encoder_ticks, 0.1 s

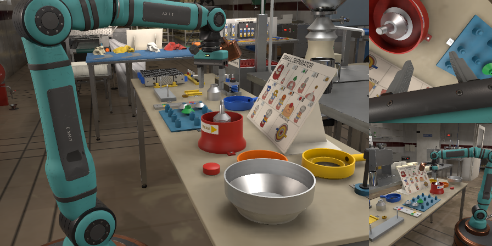R joints -3 -9 106 -1 83 -21, 558 20 180, 0 -1 -100, -40 91 -1, 67. Camera -234 -986 445, 53 79 -30, 83 -56 -3
2019,1940,3258,2042,2994,1806,67

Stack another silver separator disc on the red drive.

1940,1970,3231,2046,2991,1885,67
